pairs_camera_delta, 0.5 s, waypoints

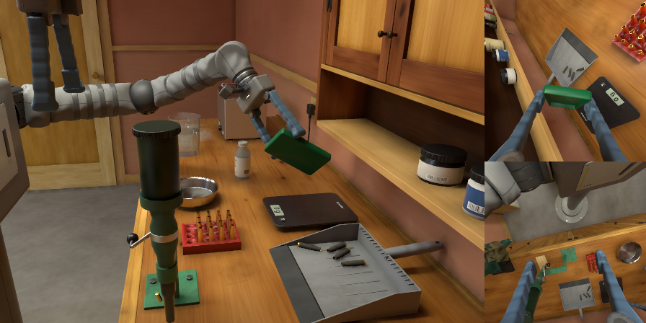R -281 -105 614, -1 94 35, -11 -35 93, 124. L 102 -45 924, 50 83 -23, -44 47 77, 84. Camera 497, 1 -94 -35

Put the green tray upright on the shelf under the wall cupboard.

R: position x=+0 y=+0 z=+0 | L: position x=-5 y=-46 z=+33 rotation rx=+35.6 ry=+10.7 rz=-10.2 grip=-4
